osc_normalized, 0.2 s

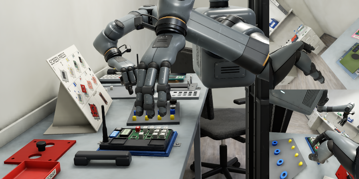R 353 -32 128, -18 15 -97, -49 85 22, 15, tips 17 25 123, 25 68 125, 6 44 74, -13 40 66. L 283 598 249, -2 2 -100, -39 -92 -1, 96, tips 17 13 122, 29 -106 123, 6 -107 125, -18 -107 121. Base. Camera 297 1381 460, 4 -97 -23, -100 -2 -6

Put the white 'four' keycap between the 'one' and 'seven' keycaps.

[0.107, -0.333, 0.004, -0.015, -0.011, -0.206, 0.70, 0.000, 0.000, 0.000, 0.000, 0.000, 0.000, 0.000, 0.000, 0.000, 0.000, 0.000, 0.000, 0.000, 0.000, 0.000, 0.000, 0.000, 0.000, -1.00, 0.000, 0.000, 0.000, 0.000, 0.000, 0.000, 0.000, 0.000, 0.000, 0.000, 0.000, 0.000, 0.000, 0.000, 0.000]
